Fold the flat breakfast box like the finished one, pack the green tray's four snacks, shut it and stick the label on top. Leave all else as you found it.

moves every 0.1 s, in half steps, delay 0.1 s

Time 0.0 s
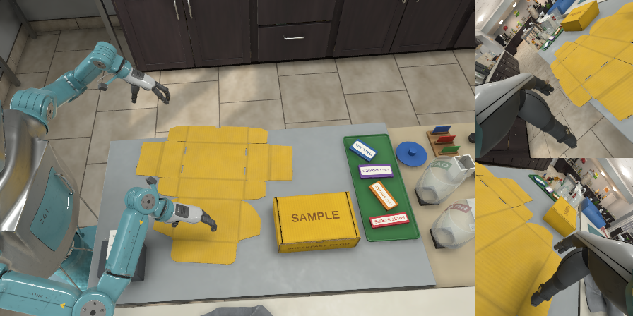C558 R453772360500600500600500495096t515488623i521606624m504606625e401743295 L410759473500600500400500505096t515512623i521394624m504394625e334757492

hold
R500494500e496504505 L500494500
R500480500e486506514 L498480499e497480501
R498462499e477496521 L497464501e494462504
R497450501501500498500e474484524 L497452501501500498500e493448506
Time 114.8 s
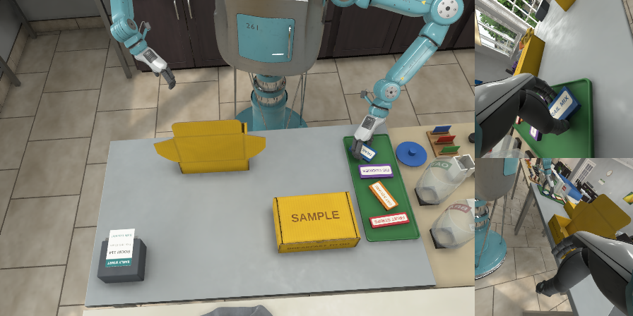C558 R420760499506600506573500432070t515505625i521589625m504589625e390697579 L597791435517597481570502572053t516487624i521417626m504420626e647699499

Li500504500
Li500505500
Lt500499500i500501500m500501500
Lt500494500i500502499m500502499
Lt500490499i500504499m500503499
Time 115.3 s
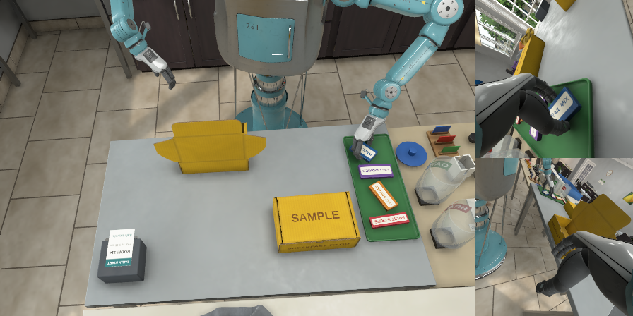C558 R420760499506600506573500432070t515505625i521589625m504589625e390697579 L597791435517597481570502572053t515488624i521421626m504420625e647699499

Lt500488499i500507499m500503499
L500498500t500490499
L500484500t501490499i499508499m500504499
L500464498
L500448500m500504500
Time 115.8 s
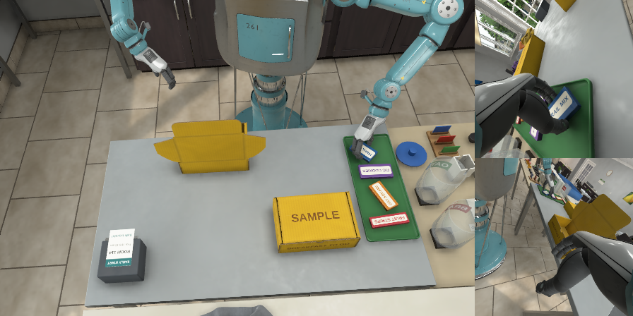C558 R420760499506600506573500432070t515505625i521589625m504589625e390697579 L597789435517597481570502572050t515486624i521421625m504421625e648696500

L500444500
L500462500
hold
hold
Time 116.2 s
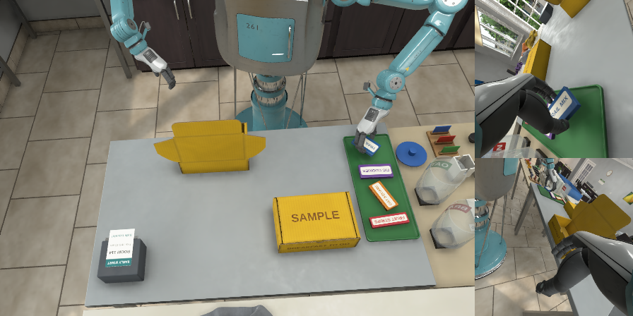C558 R420760500506600506573500432070t515505625i521589625m504589625e390697580 L597779435517597481570502572050t516486624i521421625m504421625e648691501

hold
L480476501500506500500
L453454503500512500500
L427452503500518500500
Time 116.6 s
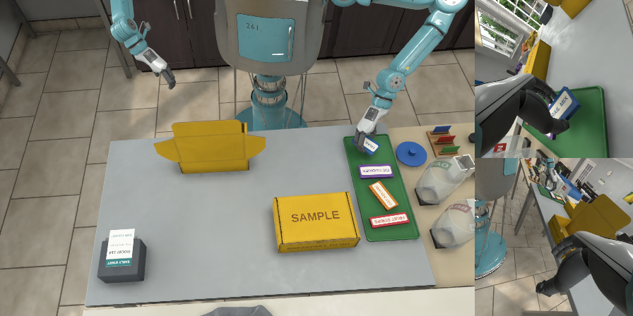C558 R420760499506600506574500432070t515505625i521589625m504589625e390697579 L594776435517597480571502570050t516486624i521421625m504421625e648690501

L406466503500524500500
L396472504500526500500
L392474505500526500500
L392476505500526500500
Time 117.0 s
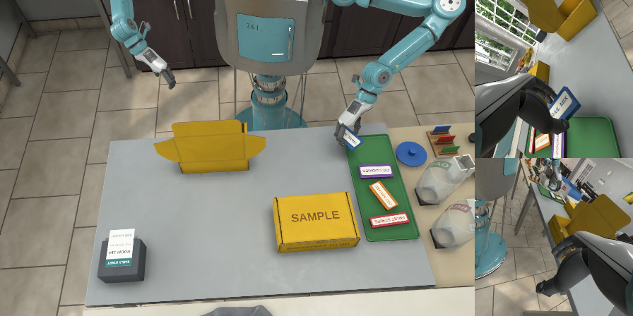C558 R420760499506600506573500432070t515505625i521589625m504589625e390697579 L575769436514597478582502557050t516486624i521421625m504421625e645702495

L393480507500526500500
L394486510500524502500e448572444
L393490515500524502500
L391492517498524500500
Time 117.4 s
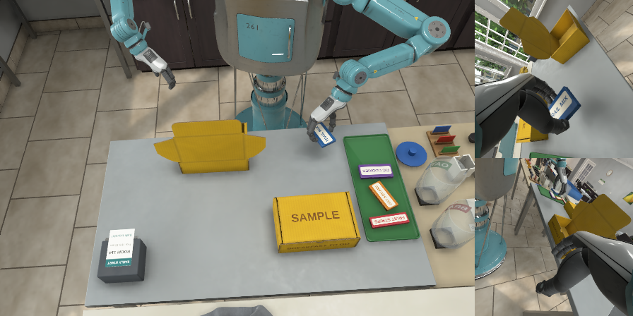C558 R420760499506600506574500432070t515505625i521589625m504589625e390697579 L555766437510597476590502543050t516486624i521421625m504421625e638715487

L391494517498522500500
L393494517500522500500
L393494515500522500500
L392494513500522502500
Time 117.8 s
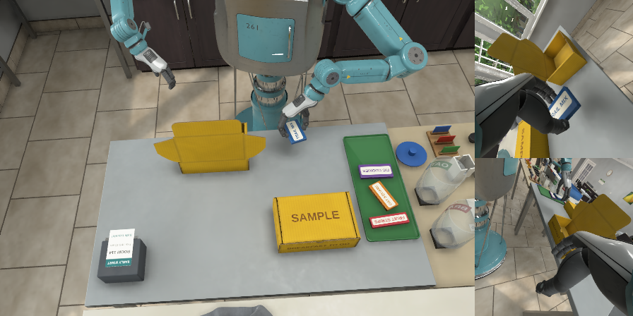C558 R420760499506600506573500432070t515505625i521589625m504589625e390697579 L529764440505597474597502525050t516486624i521421625m504421625e617730472

L391496509500520502500
L390498503500514500500
L388500497500510500500t500489499i500508499
L388500493500508502500
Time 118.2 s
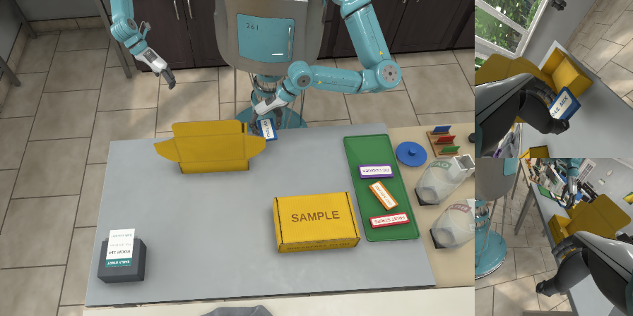C558 R420760499506600506574500432070t515505625i521589625m504589625e390697579 L506763442502597474599501513050t516486624i521421625m504421625e595735463

L390502493499508502500
L389502491498506500500
L389502491500506500500
L389502491500506502500
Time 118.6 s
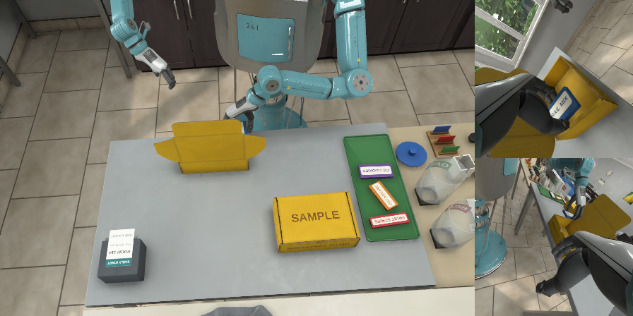C558 R420760499506600506574500432070t515505625i521589625m504589625e390697579 L482764440501597474600501508050t515486624i521422625m504421625e572734460

L393508492499506502500
L407530489
L423554487500502502500e431484512
L448574488500502502500e456484506
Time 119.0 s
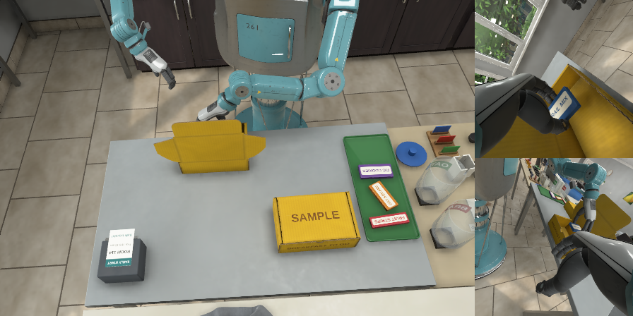C558 R420760500506600506573500432070t515505625i521589625m504589625e390697579 L461768438500597474600501504050t515486624i521422625m504421625e553731462

L471580488e474486502
L489580490e485492499
L498570492e491494498
L503558495e494496499
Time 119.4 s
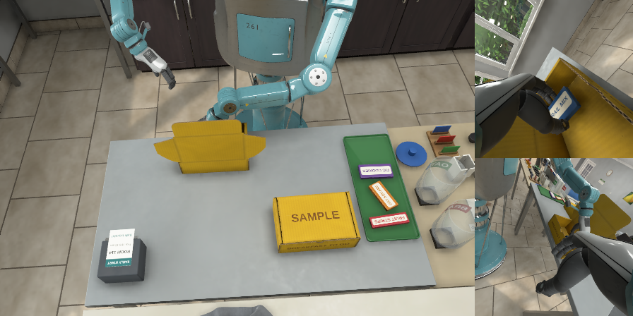C558 R420760499506600506574500432070t515505625i521589625m504589625e390697579 L455784436499597474600502503050t515486624i521422625m504421625e549728462

L501542498500500500500t500492499i500505499m500503499e495502503
L502520500t500497500i500502500m500501500e497504503
L500508502t500501500i500499500m500499500
Lt500501500i500499500m500498500
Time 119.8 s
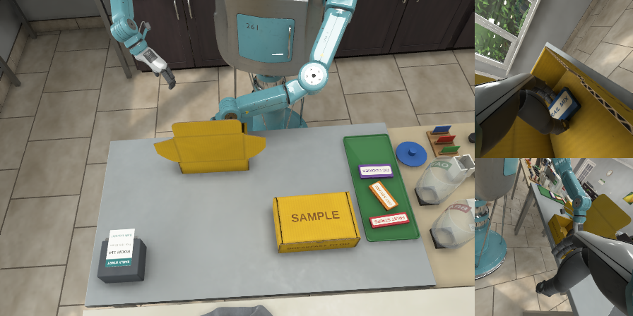C558 R420760499506600506573500432070t515505625i521589625m504589625e390697580 L455791435499597474600502504051t515487624i521421625m504421625e548729462

Lt500502500i500498500m500498500
Lt500502500i500498500m500497500
Lt500504500i500495500m500495500
Lt500503500m500496500
hold
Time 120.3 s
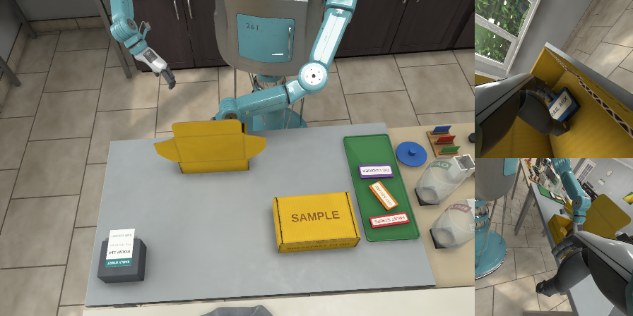C558 R420760499506600506573500432070t515505625i521589625m504589625e390697580 L455791435499597474600502504058t515490624i521418625m504417625e548729463

hold
L500494500
L500468502
L501438504
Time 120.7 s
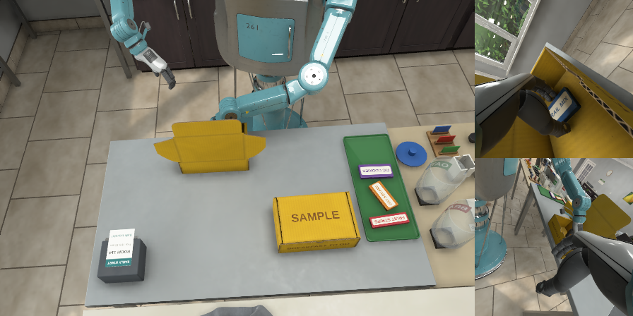C558 R420760499506600506574500432070t515505625i521589625m504589625e390697580 L455790436499597474600502504062t515492624i521415625m504415625e548729462

L512420507
L525416511t500499500
L542418511500498500500
L556424512500496500500e561470469
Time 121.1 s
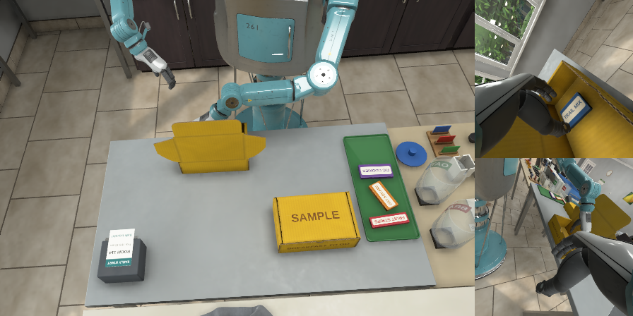C558 R420760499506600506574500432070t515505625i521589625m504589625e390697580 L460772438499596474600502504061t515491624i521415625m504415625e556723456

L578450510500492500500
L596474508502490500500
L609492508502488500500
L611496507501486498500
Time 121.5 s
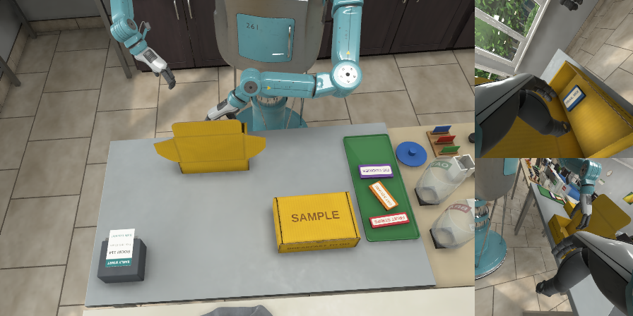C558 R420760499506600506574500432070t515505625i521589625m504589625e390697579 L479764440500596474599503511061t515491624i521415625m504415625e575721453

L613498509501484498500
L613498509502484500500
L612498507500486500500e605490521
L612498503501484498500
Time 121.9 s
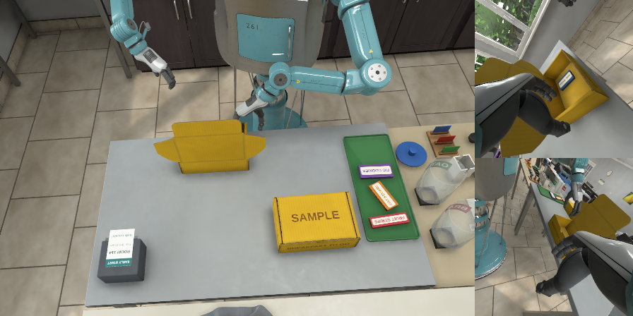C558 R420760500506600506573500432070t515505625i521589625m504589625e390697579 L502763442503596474598503521061t515491624i521415625m504415625e597721456

L607490493501478498500
L605482482501472498500
L599474469500468500500
L598472463500464500500
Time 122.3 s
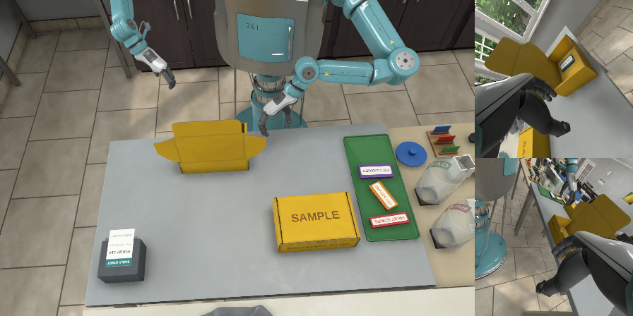C558 R420760500506600506573500432070t515505625i521589625m504589625e390697580 L522761439508597475593502536061t515491624i521415625m504415625e612718461

L597470459500462498500
L597468459500462498500
L595466457500462500500e555456534
L595466457500462500500
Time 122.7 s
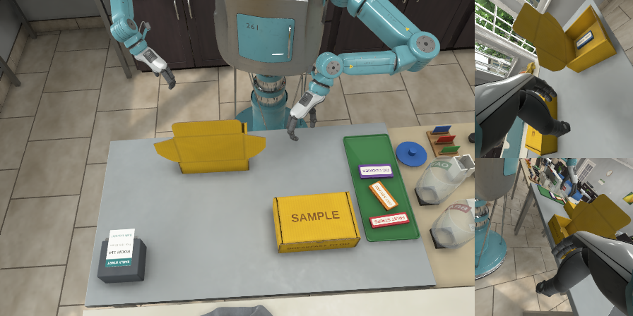C558 R420760500506600506573500432070t515505625i521589625m504589625e390697580 L545753430515597478578502563061t515491624i521415625m504415625e629709471

L597468459500462500500
L598470461502462500500
L600478462502460500500
L603486466500458498500
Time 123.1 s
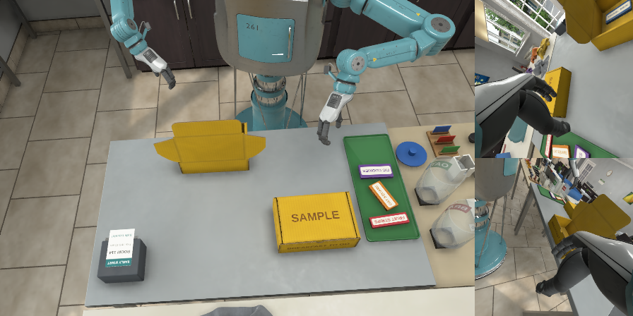C558 R420760500506600506573500432070t515505625i521589625m504589625e390697580 L563747423519597483560502580061t515491624i521415625m504415625e636703478

L606496471500454498500
L607502475500454498500
L608504477500454500500
L610506476500452500500
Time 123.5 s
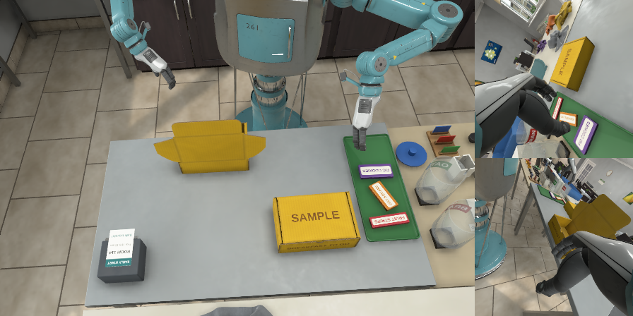C558 R420760500506600506573500432070t515505625i521589625m504589625e390697580 L586747417524597490531502595061t515491624i521415625m504415625e642698486

L610506476500452498500
L602504478500456498500
L565502487500472498500
hold
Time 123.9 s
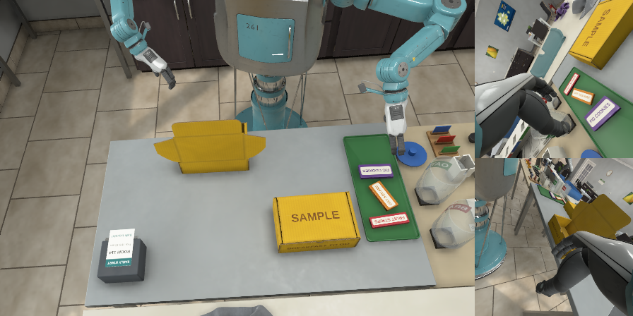C558 R420760499506600506573500432070t515505625i521589625m504589625e390697580 L608748413526597499499501600061t515491624i521415625m504415625e645695492

L502500500
hold
hold
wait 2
L498500499
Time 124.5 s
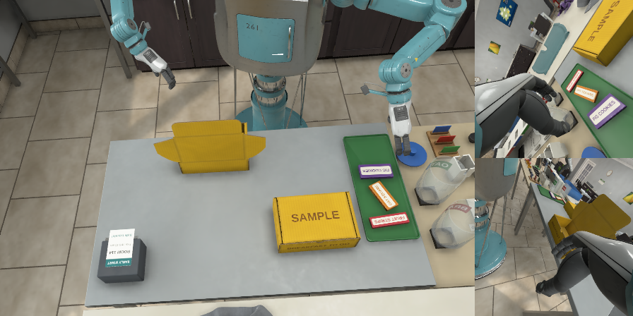C558 R420760499506600506573500432070t515505625i521589625m504589625e390697580 L609748413526596499498502600061t515491624i521415625m504415625e645695492

hold
hold
hold
L500532502t500503500i500498500m500498500
L502566501t500504500i500496500m500496500
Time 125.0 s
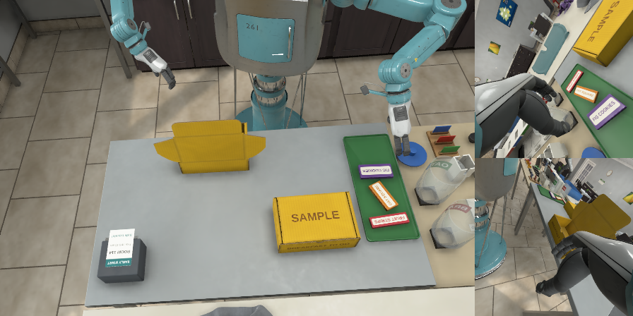C558 R420760499506600506574500432070t515505625i521589625m504589625e390697580 L609748413526596499498502600061t515491624i521415625m504415625e645695492

L504580499
L504578499
L502578500
L504580499
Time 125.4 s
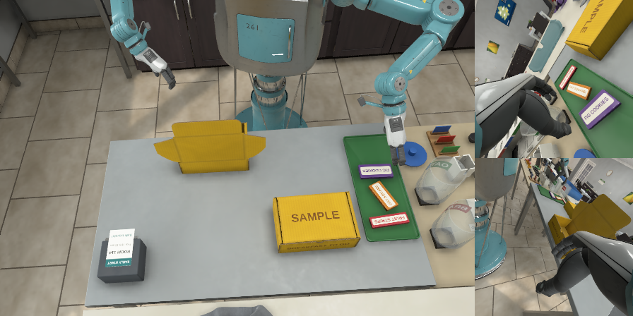C558 R420760499506600506574500432070t515505625i521589625m504589625e390697580 L609764413526596499498501600068t515495624i521411625m504411625e644700490

L504578499e491520488
L504576499498502500500
L502570500
L502564501
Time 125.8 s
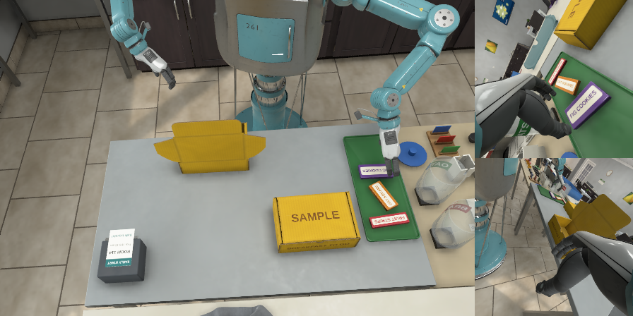C558 R420760499506600506573500432070t515505625i521589625m504589625e390697580 L610779413526596499498502600068t515495624i521411625m504411625e642704488

L500550500
L500536500
L500520500
hold
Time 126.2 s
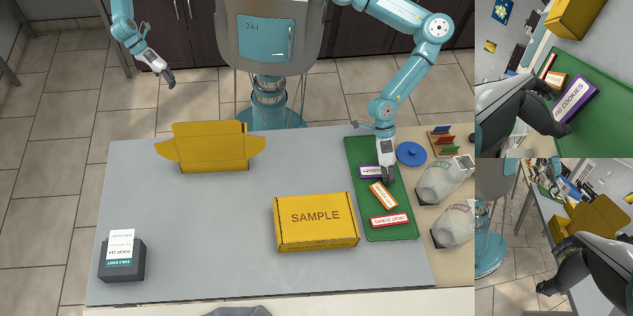C558 R420760499506600506573500432070t515505625i521589625m504589625e390697580 L610790413526596498499502600068t515495624i521411625m504411625e640709487

hold
L500500500t500496500i500504500m500503500
Lt500494500i500506500m500505500
Li500506500m500505500
Lt500495500i500506500m500505500
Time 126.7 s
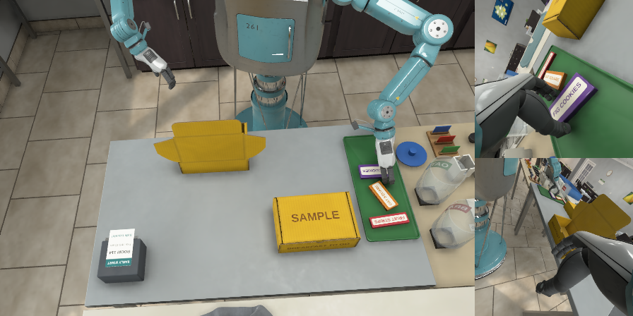C558 R420760499506600506573500432070t515505625i521589625m504589625e390697580 L610791413526596498499502600060t515491624i521416625m504415625e640709487

Lt500496500i500505500m500505500
Lt500496500i500505500m500505500
Lt500496500i500505500m500505500
Lt500496500i500505500m500505500
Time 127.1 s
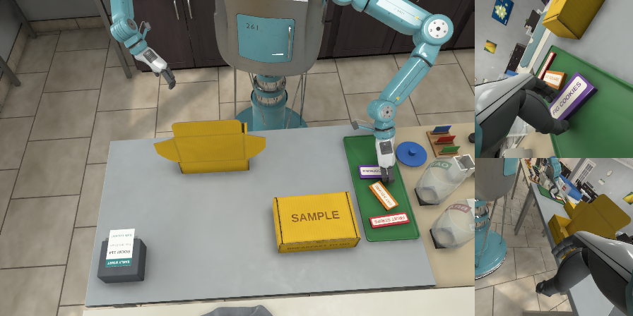C558 R420760499506600506574500432070t515505625i521589625m504589625e390697580 L610791413526596498499502600051t515487624i521421625m504420625e640709487

Lt500501500i500499500m500502500
Lt501496500i500501500
Lt501491499i500504499
Lt501488499i500507499m500502499
L500496500m500503499
L500476500t500489499i500508499m500505499
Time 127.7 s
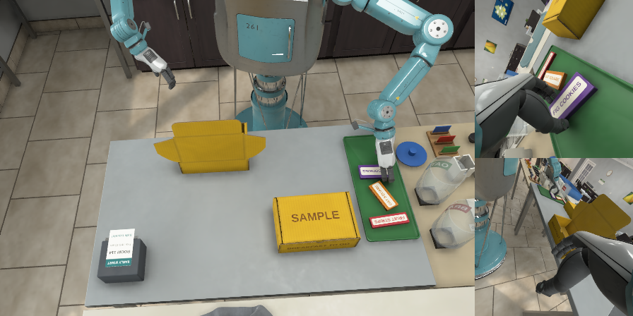C558 R420760499506600506573500432070t515505625i521589625m504589625e390697580 L610791413526596498499502600047t515485624i521423625m504422625e640709487

L500450500
L500424500
L500408500
L500400500
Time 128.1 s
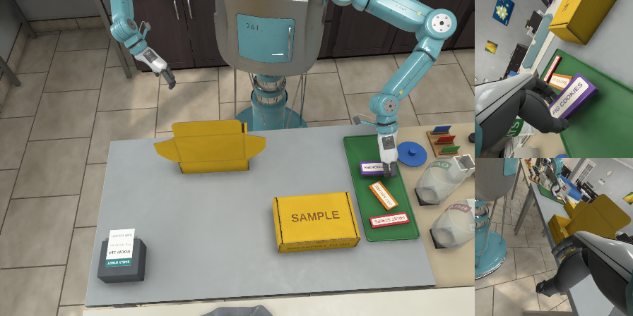C558 R420760499506600506573500432070t515505625i521589625m504589625e390697580 L610779413526596498498502600046t515485624i521424625m504423625e643703489

L500400500
L500398500
L500406500
L500440500
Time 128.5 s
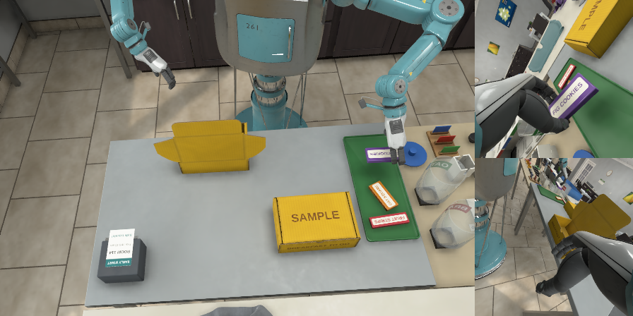C558 R420760499506600506573500432070t515505625i521589625m504589625e390697580 L610758413526596498499502600046t515485624i521424625m504423625e645696493

L500478500
hold
L500500498
hold
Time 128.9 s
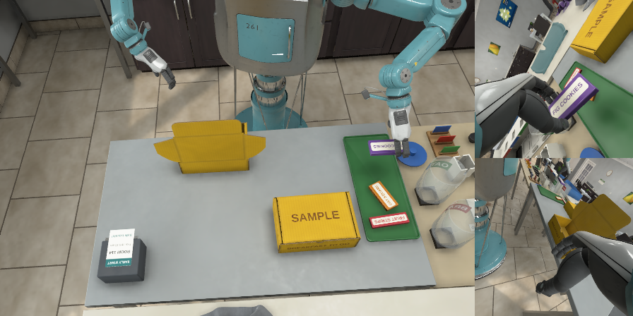C558 R420760499506600506574500432070t515505625i521589625m504589625e390697580 L610753413526596498499502600046t515485624i521424625m504423625e645695493

L488490501500504502500
L467470508500514502500
L440464514500526500500
L414476518500536500500
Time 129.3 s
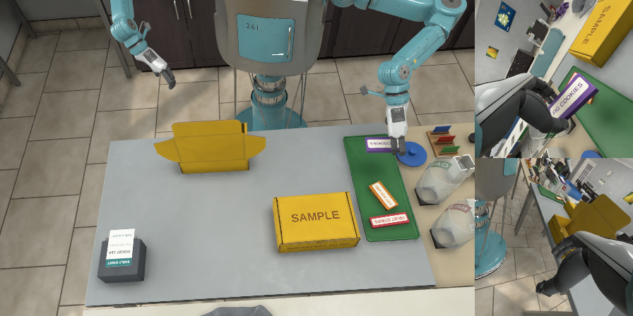C558 R420760499506600506574500432070t515505625i521589625m504589625e390697580 L606749414525597497505502600046t515485624i521424625m504423625e645695493

L396490522500542500500
L390496524500546500500e482512467
L390496524500546500500
L390496524500546500500
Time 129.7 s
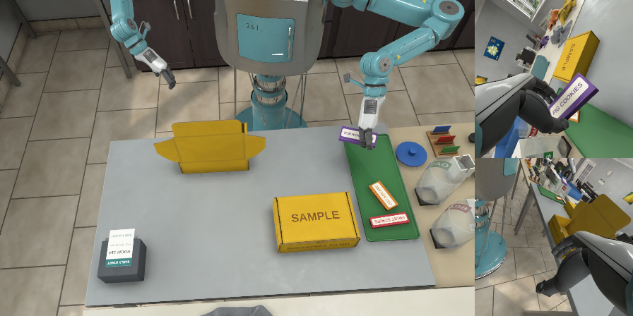C558 R420760499506600506574500432070t515505625i521589625m504589625e390697579 L581746418523596488539502592046t515485624i521424625m504423625e642698486

L393504527502544500500
L397512532502542501500
L400522538500540502500
L400528540500538502500
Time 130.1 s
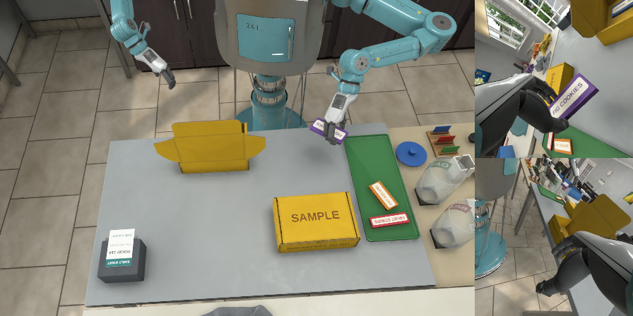C558 R420760499506600506574500432070t515505625i521589625m504589625e390697579 L559749425519597482565502576046t515485624i521424625m504423625e635704477

L401532542500538500500e455532457
L401532542500538500500e451530458
L403532541500538500500e445534459
L403532541500538502500e440536463
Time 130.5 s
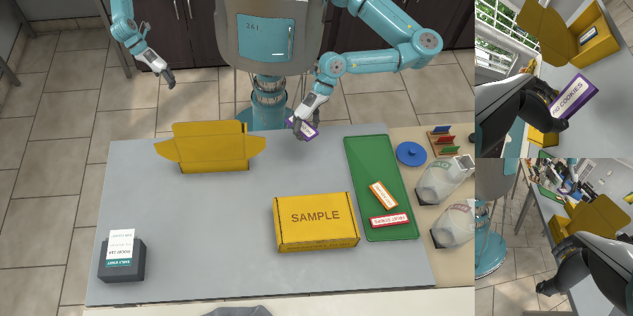C558 R420760499506600506573500432070t515505625i521589625m504589625e390697579 L538755433513596477584501555046t515485624i521424625m504423625e624711468

L402534539500538502500
L402532539500538502500
L400526529500534500500
L399520509500530500500
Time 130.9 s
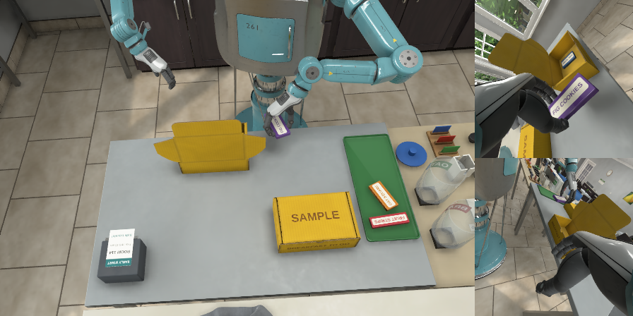C558 R420760500506600506573500432070t515505625i521589625m504589625e390697579 L517762440507597475595502531046t515485624i521424625m504423625e610719460

L397512489500528500500
L396506475500524502500
L396502469500522502500e407490470
L398504468500520502500
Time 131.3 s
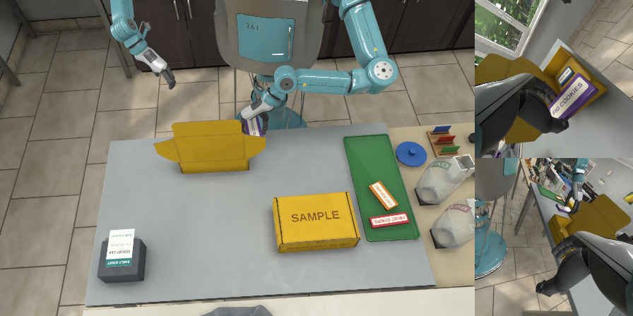C558 R420760499506600506574500432070t515505625i521589625m504589625e390697579 L498764437502597474599501515046t515485624i521424625m504423625e595720455

L405518471500518500500
L416542476500512500500
L438564482
L462578486
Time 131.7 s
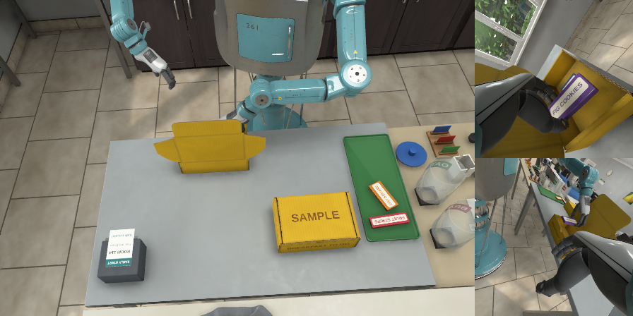C558 R420760499506600506574500432070t515505625i521589625m504589625e390697579 L477772431500597475600501504046t515485624i521424625m504423625e573721453

L481580490499500502500
L494576493
L499564496
L501548498
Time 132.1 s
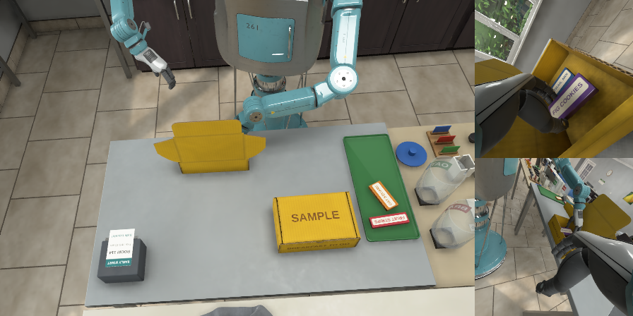C558 R420760499506600506574500432070t515505625i521589625m504589625e390697579 L475787429499597474600502503046t515485624i521424625m504423625e568728457

L502532500t500494500i500503500m500502500
Lt500499500i500500501m500501500
Lt500501500i500499500m500499500
Lt500501500i500499500m500498500
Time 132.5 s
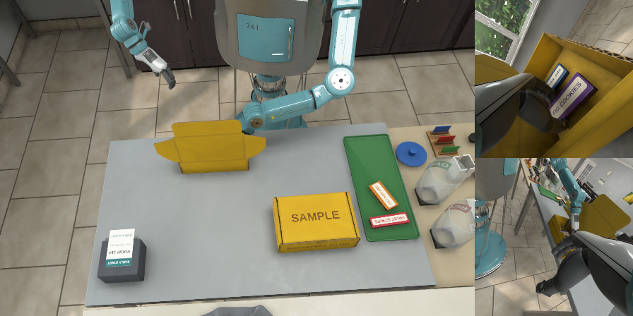C558 R420760500506600506573500432070t515505625i521589625m504589625e390697579 L475791429499597474600502504049t515486625i521423626m504422625e568730458

Lt500502500i500498500m500498500
Lt500503500i500497500m500497500
Lt500504500i500495500m500496500
Lt500502500
hold
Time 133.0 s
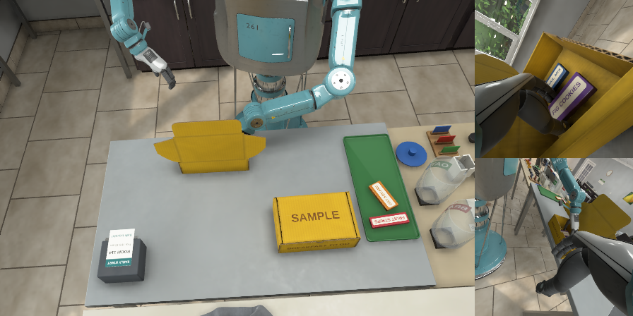C558 R420760499506600506573500432070t515505625i521589625m504589625e390697579 L475791429499597474600502504057t515490625i521418626m504418625e568730458

hold
L500484500
L499454504e509476484
L506428507
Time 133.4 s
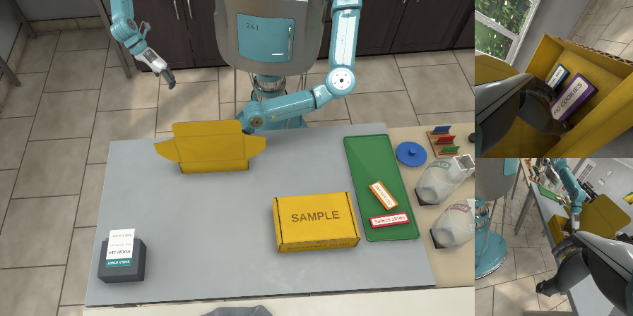C558 R420760499506600506574500432070t515505625i521589625m504589625e390697579 L475789429499597474600502504058t515490625i522417626m504417625e568730458

L514416509
L531416511
L547418516
L564436520496498499500
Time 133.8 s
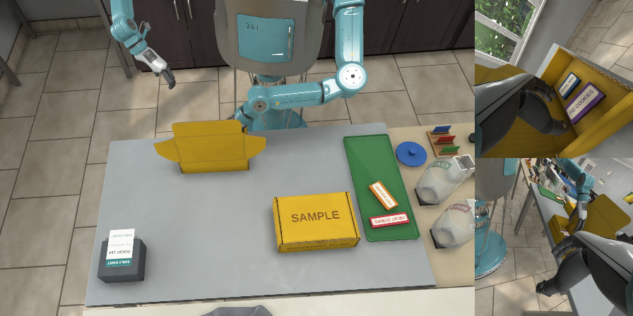C558 R420760499506600506574500432070t515505625i521589625m504589625e390697580 L479772432499596474600502504058t515490625i522417626m504417625e574723453

L582460526491496498500
L596482531487494499500
L602492534487494499500
L606494531487494499500
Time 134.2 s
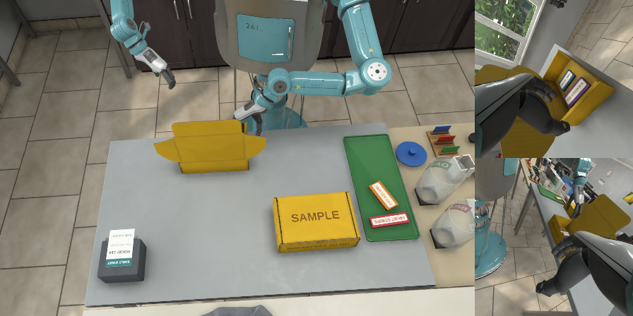C558 R420760499506600506573500432070t515505625i521589625m504589625e390697580 L500764438500594466600502507058t515490625i522417626m504417625e596720455

L604492523487494499500
L600486505491492498500e595472535
L599478483495490497500
L597470467500490498500
